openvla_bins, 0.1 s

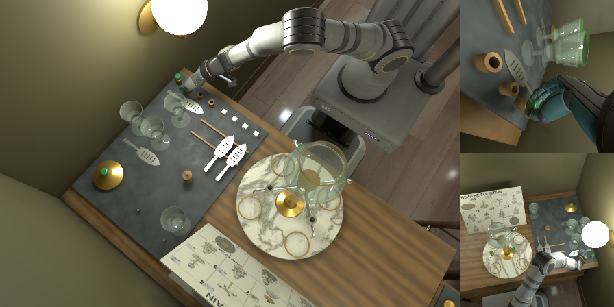R -143 -238 1148, -35 -14 93, -79 58 -21, 14, tips 13 25 104, 20 53 105, 5 52 105. Base. Camera 1044, 0 -34 -94

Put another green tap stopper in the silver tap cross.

128 126 123 128 128 128 1 128 128 128 128 128 128 128 128 128 128 128 128
